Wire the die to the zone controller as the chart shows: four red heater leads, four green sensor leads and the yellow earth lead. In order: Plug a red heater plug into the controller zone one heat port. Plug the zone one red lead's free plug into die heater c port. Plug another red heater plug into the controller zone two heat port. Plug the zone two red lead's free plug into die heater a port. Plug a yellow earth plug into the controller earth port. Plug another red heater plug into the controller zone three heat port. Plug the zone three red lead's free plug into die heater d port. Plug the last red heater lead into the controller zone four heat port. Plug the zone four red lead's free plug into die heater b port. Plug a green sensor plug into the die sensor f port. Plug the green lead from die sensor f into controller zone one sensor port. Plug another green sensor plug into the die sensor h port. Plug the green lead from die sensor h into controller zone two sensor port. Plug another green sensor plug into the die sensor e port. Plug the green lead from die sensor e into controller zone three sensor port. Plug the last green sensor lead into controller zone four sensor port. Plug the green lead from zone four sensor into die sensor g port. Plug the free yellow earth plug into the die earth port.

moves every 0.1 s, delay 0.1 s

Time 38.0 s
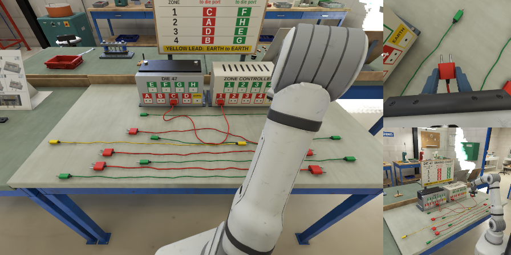C542 R597619406532590528568499426033e543526312

R463497512501479501500
R463498513500479501500
R463498513500480500500
R462498512500480500500
R462498511501480500500
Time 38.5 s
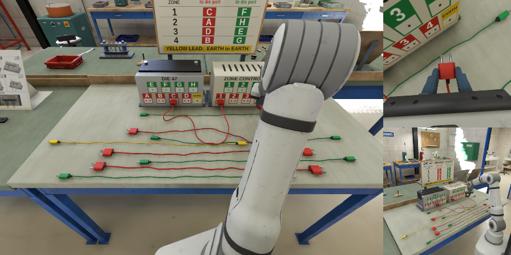C542 R580618411521591537588500452033e538525311

R463497512500479501500
R463498512500480501500
R466500512500481500500
R470504512500484500500
R479509513500488500500
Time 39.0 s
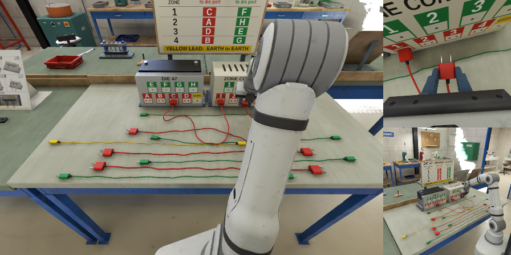C542 R559618418506590542599499488033e535525311

R487515514500493501500
R494518514
R498518512501499500500
R500515509
R500510505
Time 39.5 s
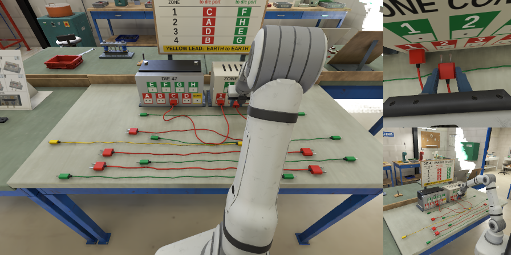C542 R553625424500590543600500500033e535528319

R500504503
hold
hold
hold
R500500501
R501499503
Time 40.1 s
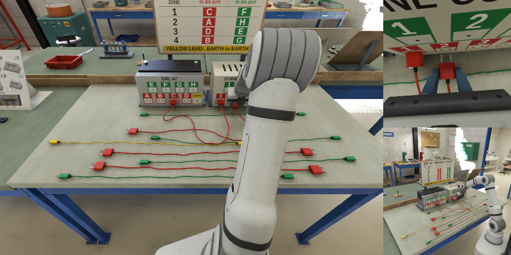C542 R553627426500590543600500500033e535530321

R501499505500499500500
R501499506
R500500507
R500500508
R500500509
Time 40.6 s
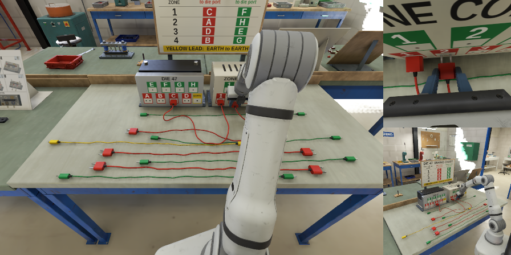C542 R553627429500590543600500501033e536531323

R500500509
R500500510
R500500512
R500500511
R500500512
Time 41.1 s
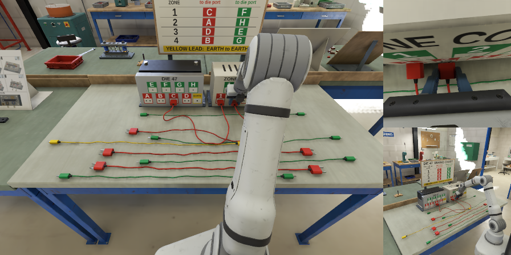C542 R553627433500591542600500501033e536533327

R500500510
R500500507
R500500504
R500500501
R500500499
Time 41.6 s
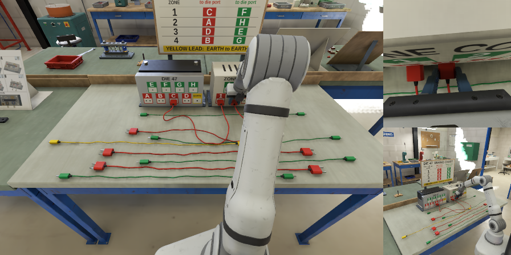C542 R553627434500591542600499501033e536533327

R500500498
hold
hold
R500500498499500500510
hold
hold
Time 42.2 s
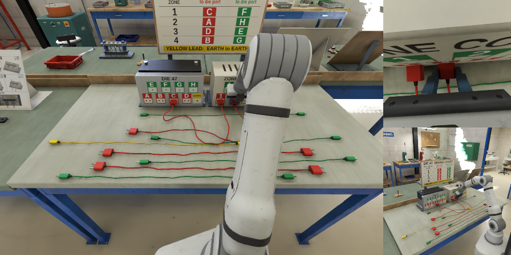C542 R553627433500590543600499501033e536533326

hold
R500499499
hold
R500498499
R500495498
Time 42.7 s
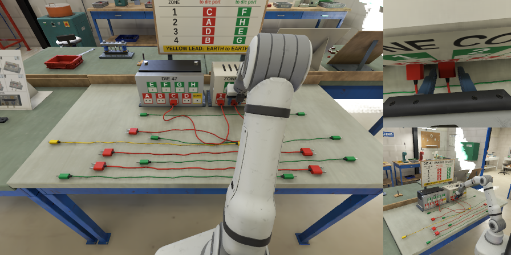C542 R553627433500590543600499501043e536533326

R500490495
R500484490
R499479485
R497476479500499500500
R490478476500496500500
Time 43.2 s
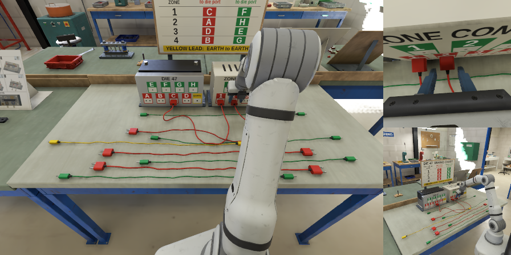C542 R553620428500590543600499501043e535530321

R480482476500492500500
R467489479500488500500
R456495483500484500500
R450500486500481500500
R448501487499480501500
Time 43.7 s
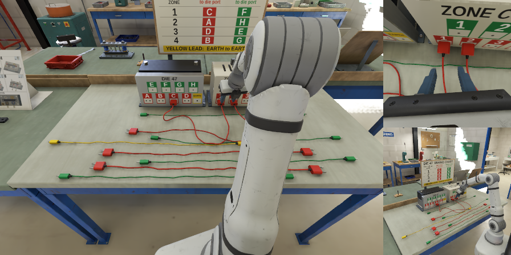C542 R540614418493590543599499517043e531523309

R447501486499480501500
R447501486500480500500
R447501486500480500500
R447501486500480501500
R447501486499480501500
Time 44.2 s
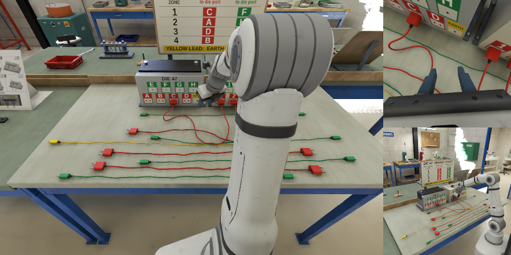C542 R511615410478590537585499553043e525522305

R447501486499480500500
R448501486500480500500
R448501486500480501500
R448501485500480501500
R448501485500480501500
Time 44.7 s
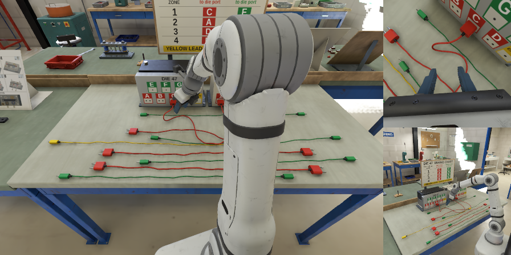C542 R487615404468591528564499576043e520522305

R449501485500480500500
R449501485499480500500
R448501486499480500500
R448501485500481501500
R451501485500481501503
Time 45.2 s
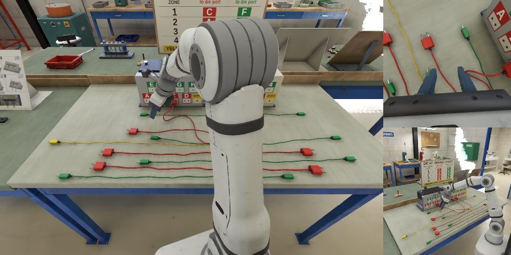C542 R458616396460591513531500595043e512524308

R454504486500482501500
R461508489500485500500
R471512492500489500500
R484513495500493501500
R493512498
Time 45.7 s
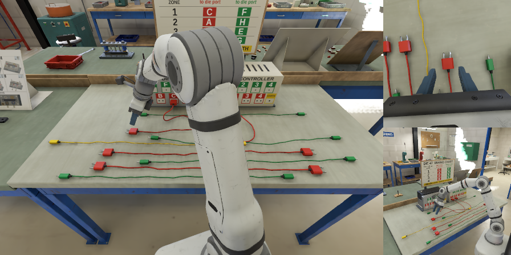C542 R439620390458591502505500600046e504528313

R499508499
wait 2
R500500500
hold
R500501500
R500505501
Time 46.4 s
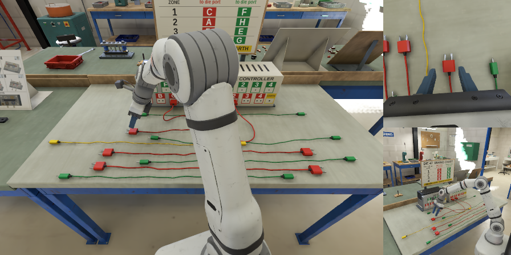C542 R438623390457590502504500600046e502529315

R499511502499500499500
R497519502
R495524502
R495525501
R496521501
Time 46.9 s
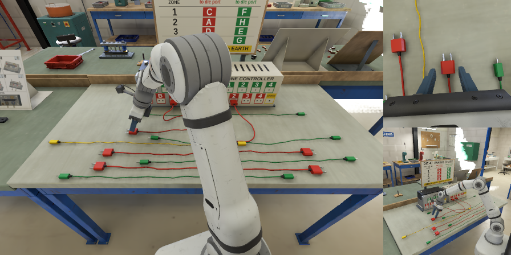C542 R437628390458591501504501600046e500531318

R497515500
R498509500
R499505500
hold
hold
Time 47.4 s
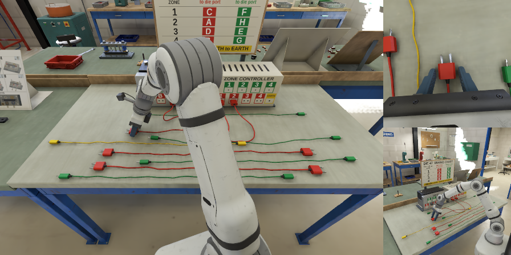C542 R435636391458591501504501600046e498533321

R500499499500501500460
R500499499500501500460
R500500500500500500460
R500500500500500500461
hold
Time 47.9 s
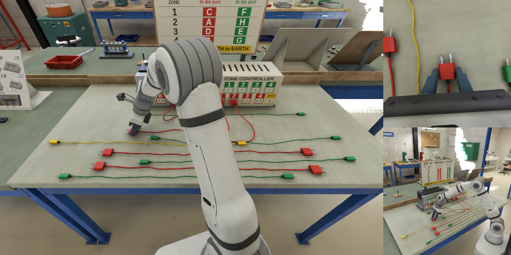C542 R435637390458591501505501600035e498533321

hold
hold
hold
R500495500
R500488500
R500478501501501500500
